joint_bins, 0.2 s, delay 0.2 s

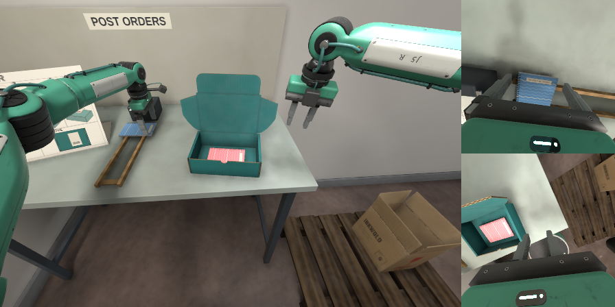R joints 117 40 -102 98 -72 87 -110, 601 -182 186, 9 6 -99, -23 -97 -8, 36. L joints 100 27 -113 42 110 -84 -75, 801 358 46, 1 -1 -100, -100 -6 -1, 110. Torso joints 518. Base. Head 1 41. Camera 141 2 466, 75 1 -66, 2 -100 0

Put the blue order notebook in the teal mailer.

128 128 128 128 128 128 128 82 127 128 128 128 127 129 128 255 128 128 128 128 128 128
